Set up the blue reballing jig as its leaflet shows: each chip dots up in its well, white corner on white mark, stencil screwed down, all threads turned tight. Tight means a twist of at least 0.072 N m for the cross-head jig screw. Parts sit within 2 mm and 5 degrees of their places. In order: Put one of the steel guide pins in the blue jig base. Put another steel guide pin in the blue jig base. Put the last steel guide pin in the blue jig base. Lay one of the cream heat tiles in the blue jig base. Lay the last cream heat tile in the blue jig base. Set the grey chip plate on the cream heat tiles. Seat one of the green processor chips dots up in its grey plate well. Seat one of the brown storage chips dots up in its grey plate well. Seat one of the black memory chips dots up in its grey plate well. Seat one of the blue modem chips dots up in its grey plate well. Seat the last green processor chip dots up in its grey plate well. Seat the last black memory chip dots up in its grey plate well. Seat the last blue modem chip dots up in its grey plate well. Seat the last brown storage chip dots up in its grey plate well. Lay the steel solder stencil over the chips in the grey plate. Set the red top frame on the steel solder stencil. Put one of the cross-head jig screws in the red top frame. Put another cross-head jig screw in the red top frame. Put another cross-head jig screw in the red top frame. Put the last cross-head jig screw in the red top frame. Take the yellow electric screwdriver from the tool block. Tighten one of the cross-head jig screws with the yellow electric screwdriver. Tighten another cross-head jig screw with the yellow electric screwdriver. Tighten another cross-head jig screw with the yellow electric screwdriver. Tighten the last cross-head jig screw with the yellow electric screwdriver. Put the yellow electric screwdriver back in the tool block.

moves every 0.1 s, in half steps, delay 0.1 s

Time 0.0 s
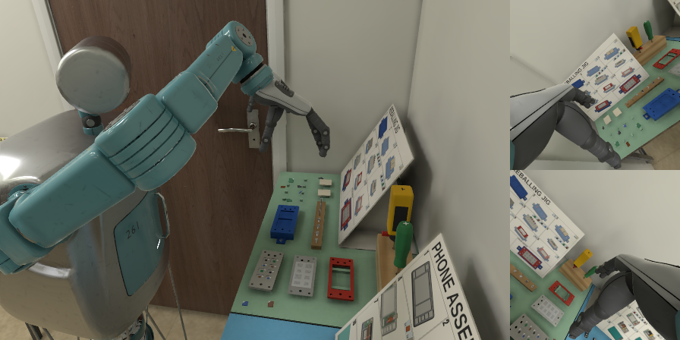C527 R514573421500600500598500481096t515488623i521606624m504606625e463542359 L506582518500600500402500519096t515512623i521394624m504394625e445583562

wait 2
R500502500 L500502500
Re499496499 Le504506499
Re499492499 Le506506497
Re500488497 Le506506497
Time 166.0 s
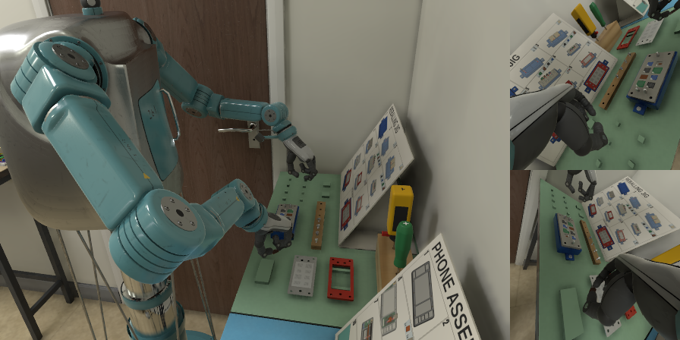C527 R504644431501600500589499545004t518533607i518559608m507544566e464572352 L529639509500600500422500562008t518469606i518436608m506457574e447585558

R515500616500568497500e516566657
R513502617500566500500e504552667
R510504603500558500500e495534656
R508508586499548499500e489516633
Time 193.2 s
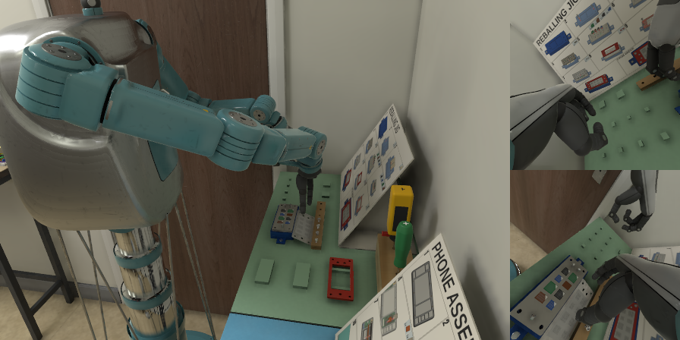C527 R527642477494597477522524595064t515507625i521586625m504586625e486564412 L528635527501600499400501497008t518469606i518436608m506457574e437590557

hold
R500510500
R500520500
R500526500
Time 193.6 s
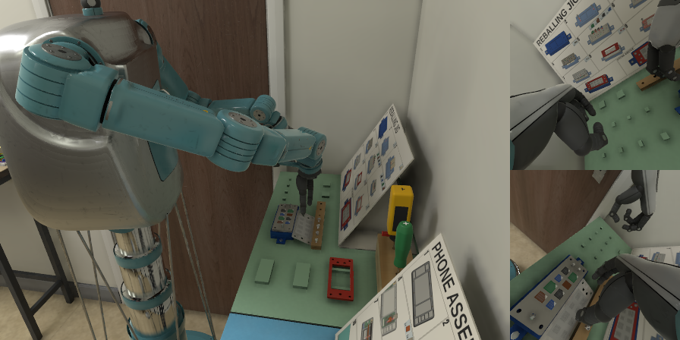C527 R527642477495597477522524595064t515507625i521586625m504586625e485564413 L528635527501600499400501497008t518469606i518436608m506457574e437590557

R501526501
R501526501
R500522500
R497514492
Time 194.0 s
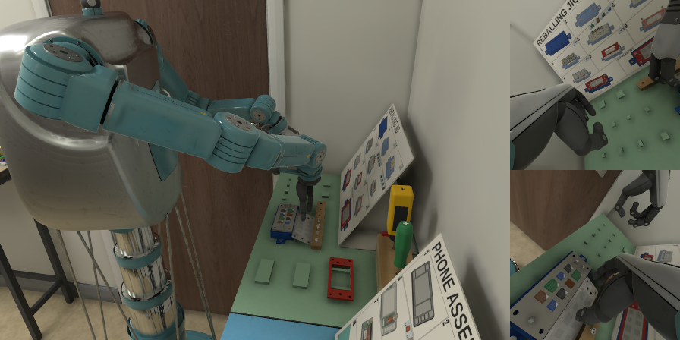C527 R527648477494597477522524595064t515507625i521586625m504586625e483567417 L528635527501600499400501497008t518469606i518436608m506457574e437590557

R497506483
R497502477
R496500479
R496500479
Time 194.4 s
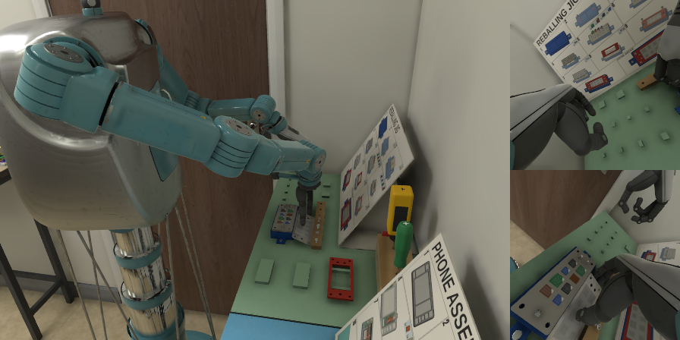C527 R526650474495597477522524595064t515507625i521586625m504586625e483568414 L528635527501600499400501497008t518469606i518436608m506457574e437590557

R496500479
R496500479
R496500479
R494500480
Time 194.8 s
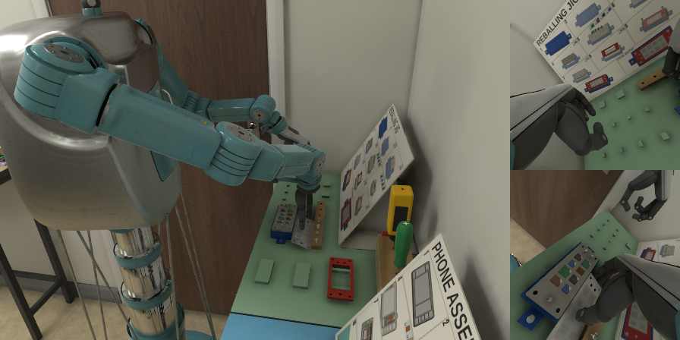C527 R526650470495597477522524595064t515507625i521586625m504586625e484568407 L528635527501600499400501497008t518469606i518436608m506457574e437590557

R494500477
R494500477
R496500479
R496500479
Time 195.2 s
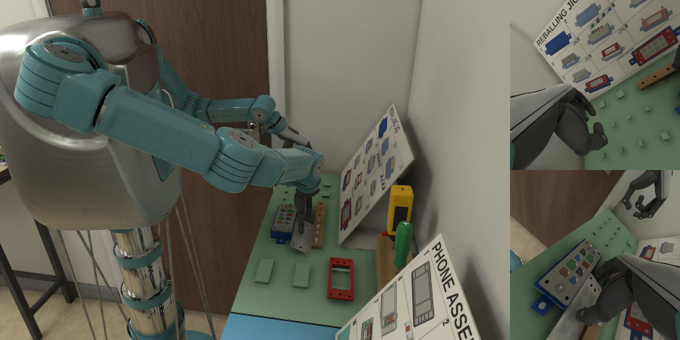C527 R524650465495597477522524595065t515507625i521586625m504587625e485569401 L528635527501600499400501497008t518469606i518436608m506457574e437590557

R494500480e504494476
R494500480
R496500479
R496500479
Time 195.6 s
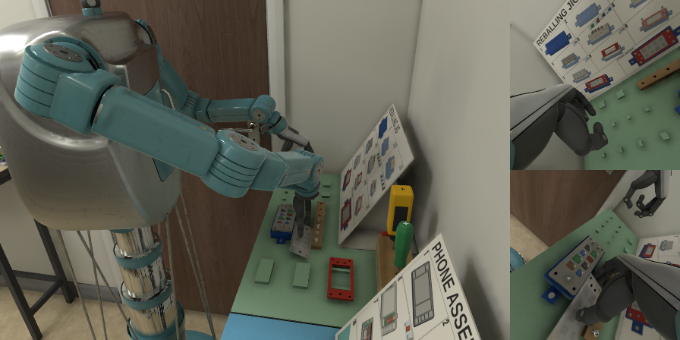C527 R523650461495597477522524595065t515507625i521586625m504587625e485568395 L528635527501600499400501497008t518469606i518436608m506457574e437590557

R496500482
R497500489
hold
R501492501
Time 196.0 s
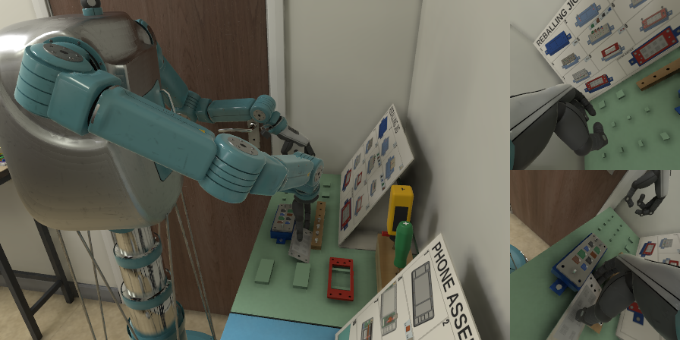C527 R522650457495597477522524595065t515507625i521586625m504587625e485568391 L528635527501600499400501497008t518469606i518436608m506457574e437590557

R501482507
R501468507
R501458504
R500462500
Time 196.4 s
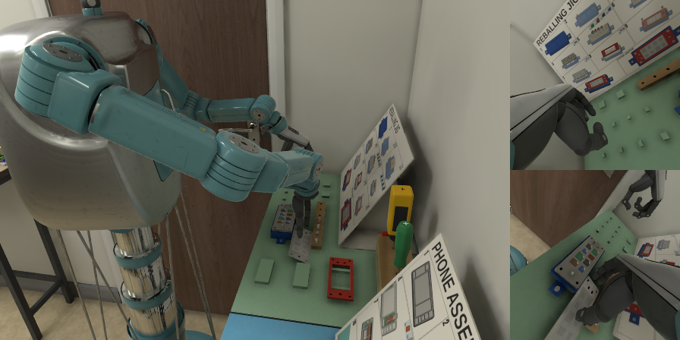C527 R523646458495597477522524595064t515507625i521586625m504586625e486566391 L528635527501600499400501497008t518469606i518436608m506457574e437590557

R500472500
R501484499
R500494500
hold
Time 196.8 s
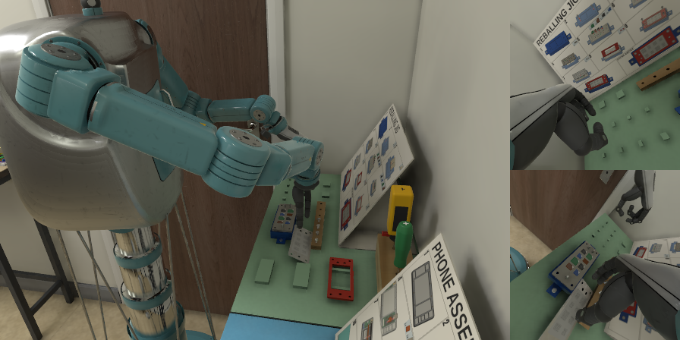C527 R523640458495597477522524595064t515507625i521586625m504586625e487563388 L528635527501600499400501497008t518469606i518436608m506457574e437590557

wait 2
Rt500498500i499503500m500495499
Rt500492501i498509501m500478490
Rt500486500i496514500m501465472
Rt500485498i495512499m502466460
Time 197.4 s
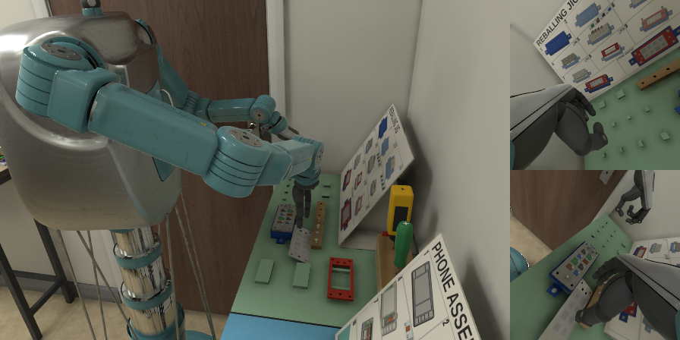C527 R523640458495597477522524595065t515504625i520591626m504577622e487563388 L528635527501600499400501497008t518469606i518436608m506457574e437590557

Rt500489498i496509498m502481463
hold
Ri500503499
Rm500500497
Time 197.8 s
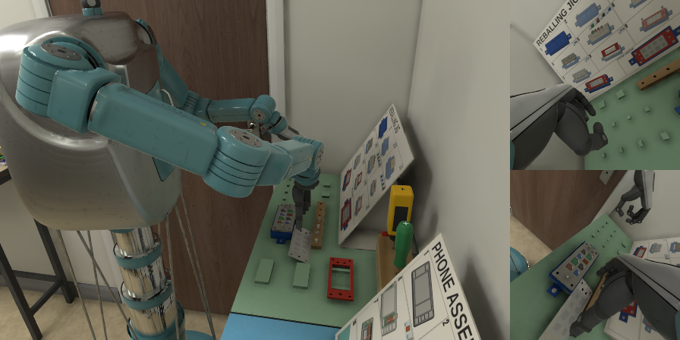C527 R523640458495597477522524595071t515488623i515604624m506544578e487563388 L528635527501600499400501497008t518469606i518436608m506457574e437590557

Rm500500498
R500500500500502500500t500507501i500497501
R501500496500514500500t500513502i500492502
R501500490500530500500t500514500i500489501
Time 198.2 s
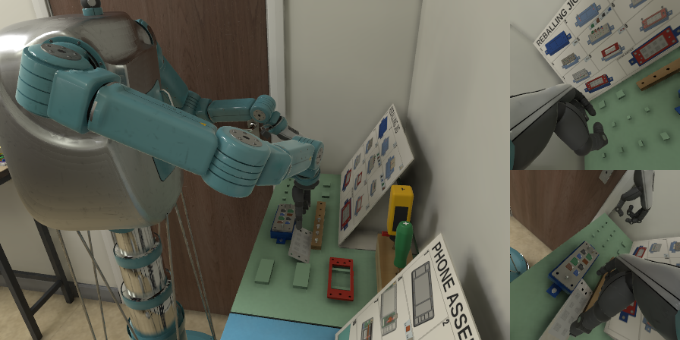C527 R523640458494597477524524594067t515492624i515604624m506544574e487563388 L528635527501600499400501497008t518469606i518436608m506457574e437590557

R501500484500548500500t500512495i500488500e500494477
R503500480497564500500t500510490i500489493
R503498477499572501500t500505494i499492493
R501498476499576501500t500503494i500495492
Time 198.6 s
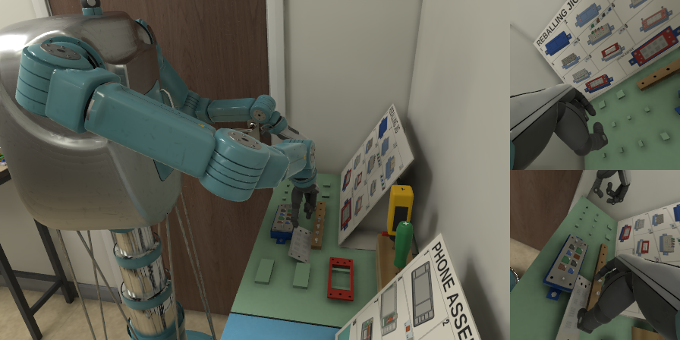C527 R523640455486597480557525578041t515509618i515587622m506543574e487563384 L528635527501600499400501497008t518469606i518436608m506457574e437589557

R501500476499576501500t500503498i500499501
R500500477499576501500t500507498i500495501m500500498
R500500477499576501500t499500499i500499497m501500500
R501500476499574501500t500497500m500500501e492514500
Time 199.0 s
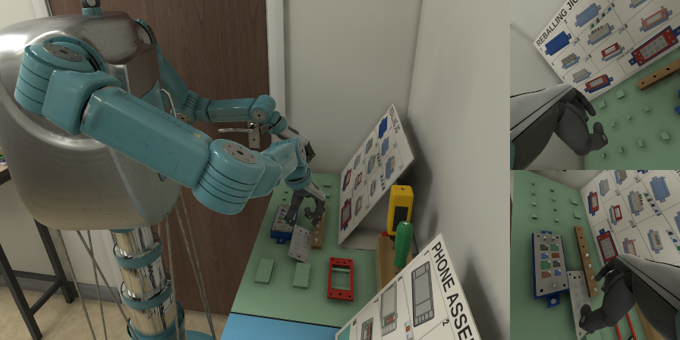C527 R522639450476596490589526536034t515514614i515582619m506544573e484566381 L528635527501600499400501497008t518469606i518436608m506457574e437589557

R500510475501570501500m500500501e492516503
R498522476501564501500e489520506
R496536479500552500500
R496540484500536500500
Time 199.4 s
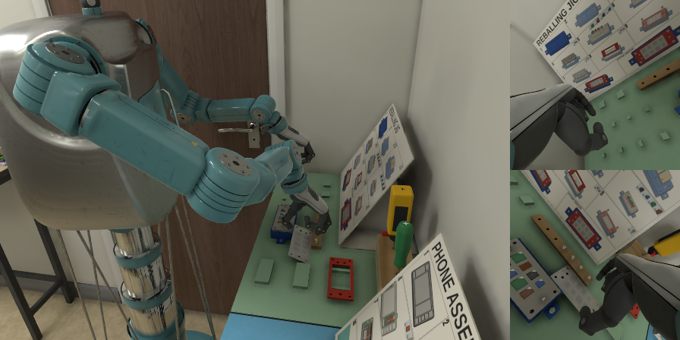C527 R522642445473596504596527490038t515510615i515583615m506543574e482570381 L528635527501600499400501497008t518469606i518436608m506457574e437589557

R497528492500520500500
R500512497
hold
R500500500
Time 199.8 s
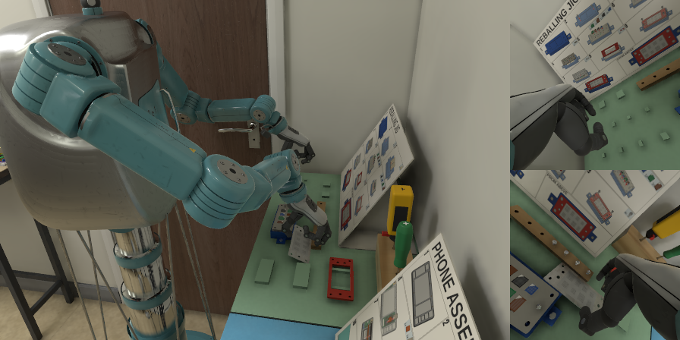C527 R522647444474596507594527477039t515510615i515583615m506543574e480573382 L528635527501600499400501497008t518469606i518436608m506457574e437589557

hold
R500504500
R497514500
R496522501
R496522501
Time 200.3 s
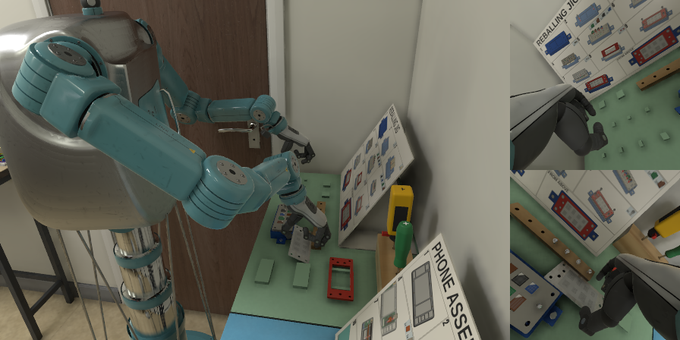C527 R521649444474596507594527478039t515510615i515583615m506543574e480574383 L528635527501600499400501497008t518469606i518436608m506457574e437589557

R494520503
R494518503
R496514501
hold
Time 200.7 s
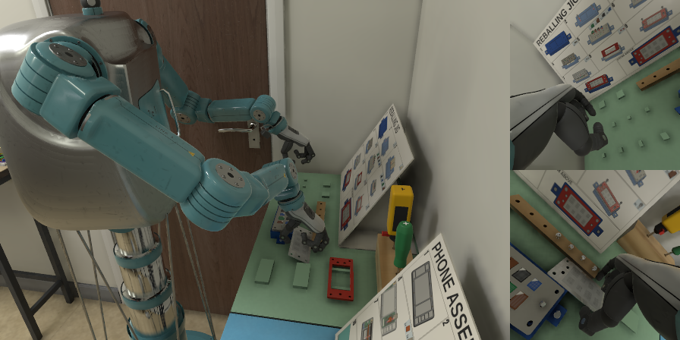C527 R521653444474596507594527478038t515510615i515583615m506543574e478576384 L528635527501600499400501497008t518469606i518436608m506457574e437589557

Ri500501501
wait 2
Rt500505494i500498496
Rt500507499i500494499m500500499
Rt501513498i502487497m500500497
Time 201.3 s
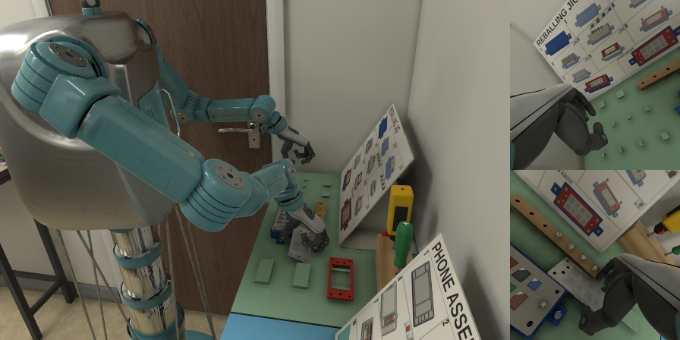C527 R520654444474596507594527478035t515512612i515581612m506543574e478576384 L528635527501600499400501497008t518469606i518436608m506457574e437589557

Rt502519498i503482496m500500497
Rt501516497i502487496m500500497
Rt501499495i499507497m500500503
Rt501494496i498515500m500500503
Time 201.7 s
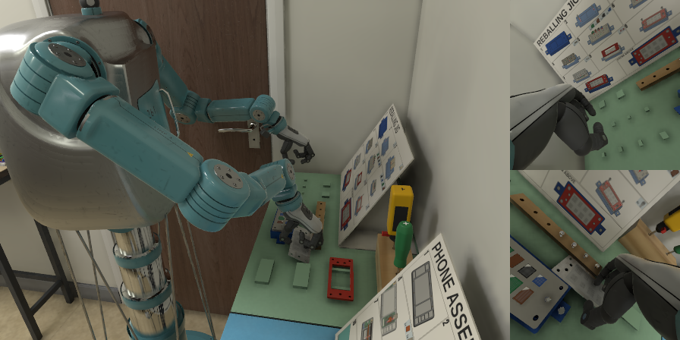C527 R519654445473596507594527478020t515519612i517565609m506544571e478576384 L528635527501600499400501497008t518469606i518436608m506457574e437589557

Rt501494496
Rt500497497
Ri500501500
hold
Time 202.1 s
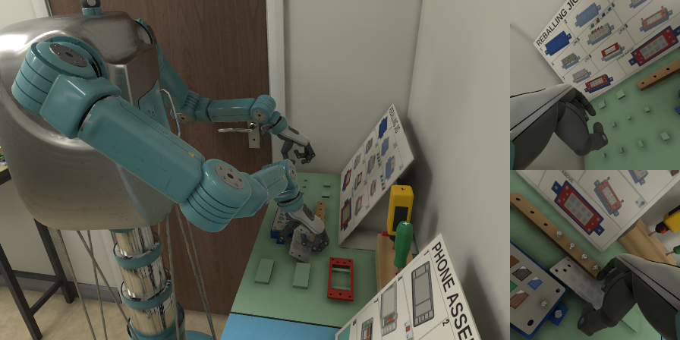C527 R520654444474596507594527478033t516513608i516579609m506544574e478576384 L528635527501600499400501497008t518469606i518436608m506457574e437589557

hold
R501496499t499497502i499502503
R504492499t499496505i500504506
R504492499t499496505
Rt500499503i500501502
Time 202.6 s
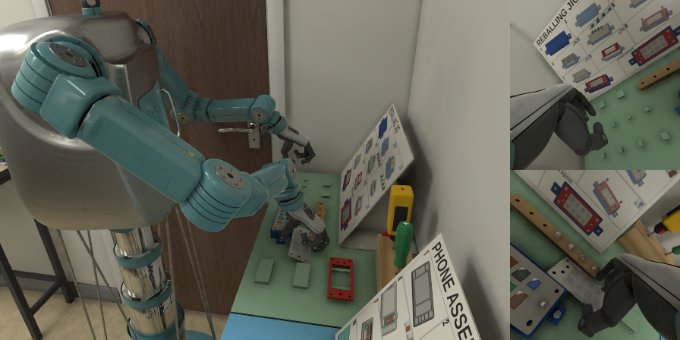C527 R521653444474596507594527478037t515511610i515582612m506544574e478576384 L528635527501600499400501497008t518469606i518436608m506457574e437589557

R500504500t500501502
R500506500
R499506501
hold
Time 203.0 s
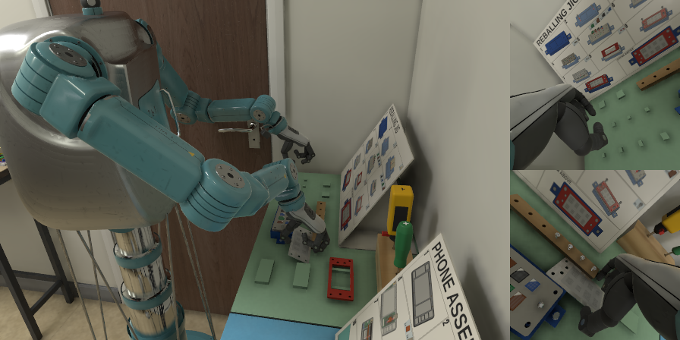C527 R521653444474596507594527478038t515510613i515583614m506544574e478576384 L528635527501600499400501497008t518469606i518436608m506457574e437589557

hold
R496502501
R493502501t500501499
R490502501
R490502501
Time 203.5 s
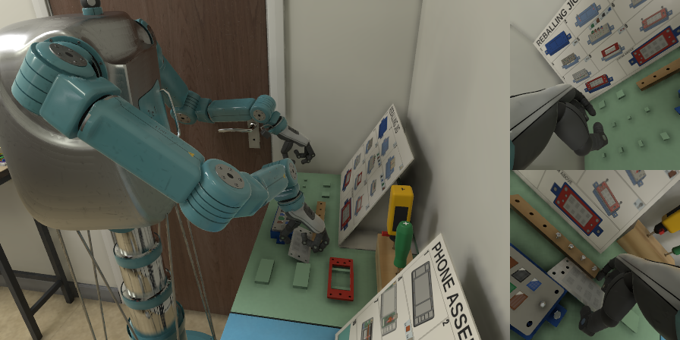C527 R521653444474596507594527478038t515511613i515583614m506544574e478576384 L528635527501600499400501497008t518469606i518436608m506457574e437589557

hold
R497502500
hold
Rt500499501
hold
R497502500
R494502500
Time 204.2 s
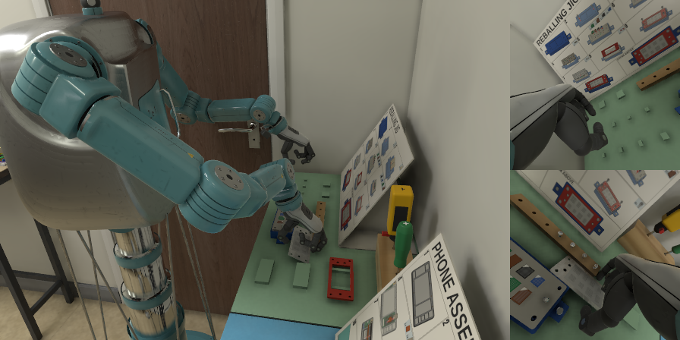C527 R519653445474596507594527478038t515510613i515583614m506544574e478577384 L528635527501600499400501497008t518469606i518436608m506457574e437589557

R493502501
hold
hold
Ri501499501
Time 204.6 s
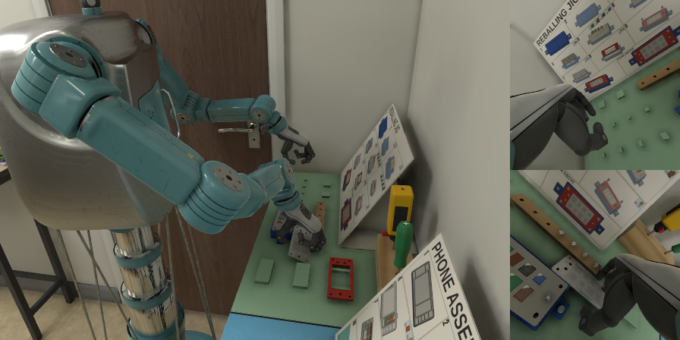C527 R519653445474596507594527478038t515510614i515583614m506544574e478577383 L528635527501600499400501497008t518469606i518436608m506457574e437589557

hold
Ri501498501
R501502501500498506500
R504502501501498507500
R503506500
R500510500
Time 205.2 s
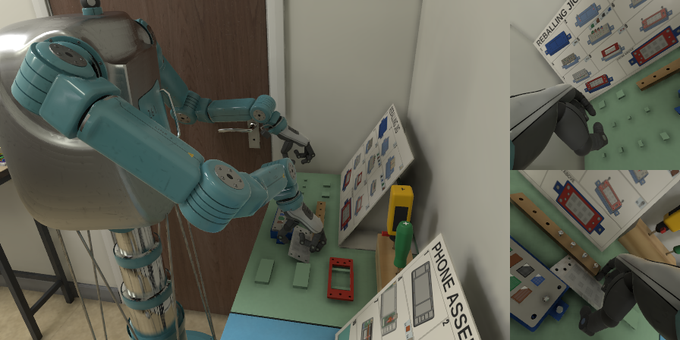C527 R519653444472596507593529478037t515510614i516581615m506544574e478576384 L528635527501600499400501497008t518469606i518436608m506457574e437589557

Ri500501500
R497508503500500503500
Ri499503501
Ri499504502
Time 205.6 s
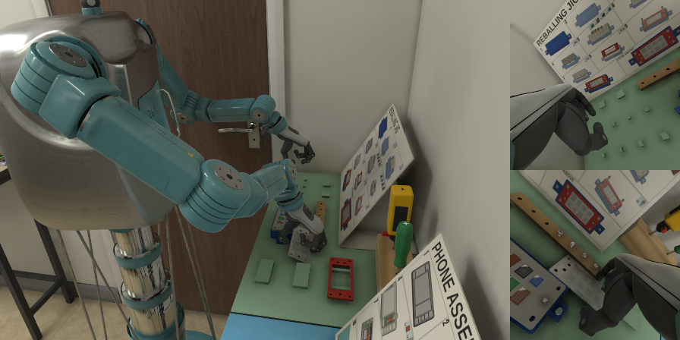C527 R520653444472596507593529478037t515510614i515580613m506544574e478576384 L528635527501600499400501497008t518469606i518436608m506457574e437589557

hold
Rt501506493i501497494
Ri501497494
Ri501496495
Rt500500502i500500501
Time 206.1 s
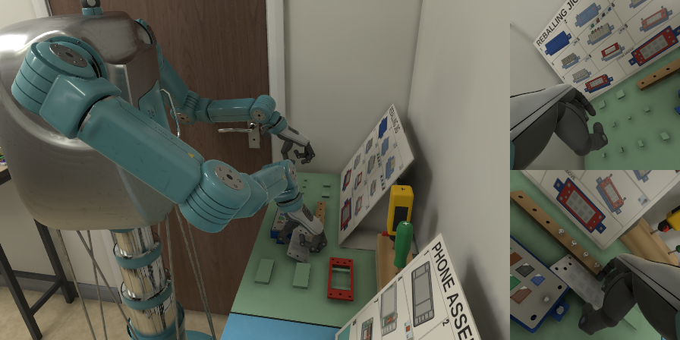C527 R519654445471596507593530478032t516515609i516579609m506544574e478577384 L528635527501600499400500497008t518469606i518436608m506457574e437589557

Rt500503503i500497502m500500498
Rt500509497i501491497m500500497
Rt501510495i502491496m500500497
Ri501494497m500500497
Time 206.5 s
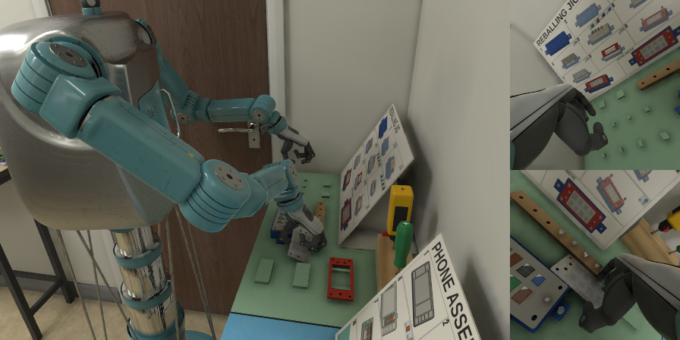C527 R519654445471595507593530478026t516518609i516574608m506544572e478577384 L528635527501600499400501497008t518469606i518436608m506457574e437589557

Rt500497500i499507502m500500503
Rt500495500
Rt500494501
hold
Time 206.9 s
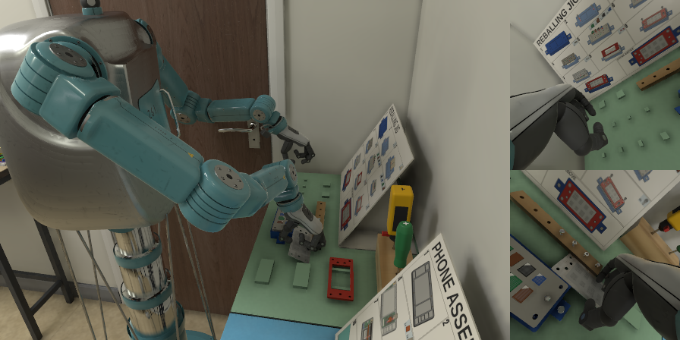C527 R519654445471595507593530478026t516518606i516575608m506543573e478577384 L528635527501600499400501497008t518469606i518436608m506457574e437589557

Rt500497500
R496498501499500496500t500499500i500501500
R490494501499500490500
R486494500496500482500t500501500
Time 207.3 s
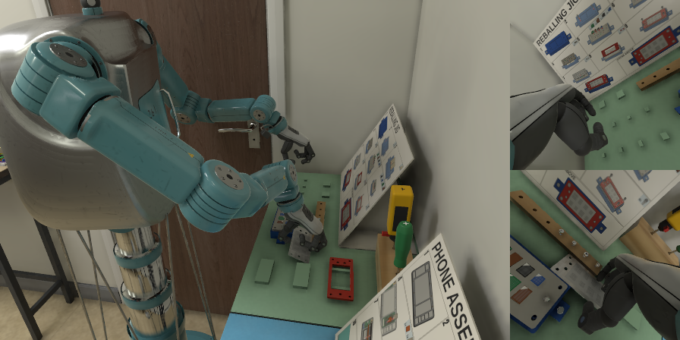C527 R519654445472596507593529478030t516515607i516577608m506544574e478577384 L528635527501600499400501497008t518469606i518436608m506457574e437589557

R487498499493500473500
R492504500493500468500
R494508500493500468500
R500510500494500475500
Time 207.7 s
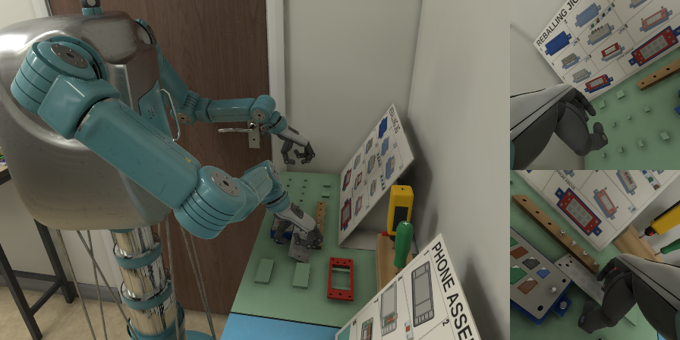C527 R517654444489599502597511477029t516516607i516577608m506544574e475579383 L528635527501600499400501497008t518469606i518436608m506457574e437589557

R506510500497500486500
R511510500
R514508497
R517506494
